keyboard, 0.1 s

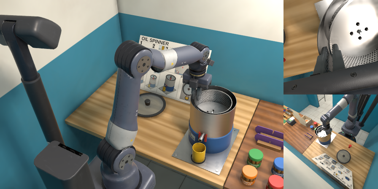R 175 838 986, 1 100 0, 86 -1 -51, 10. Base. Camera 1065, -5 63 77, 100 7 0

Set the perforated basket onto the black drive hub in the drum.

> d1 r16 w1 z8
